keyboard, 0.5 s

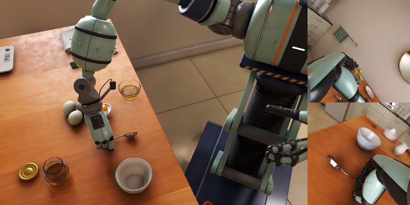R -148 805 544, 0 100 8, 37 8 -93, 0, tips 19 36 106, 19 53 107, 6 45 62, -10 43 56. L 249 489 369, -96 14 24, 24 3 97, 96, tips 15 12 123, 21 -106 124, 4 -106 125, -13 -107 122. Camera 1560, 0 74 67, 100 0 0

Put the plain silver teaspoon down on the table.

R> z16 thumb -1 -6 0 index -3 15 0 middle 0 -1 11 ring 0 -2 8
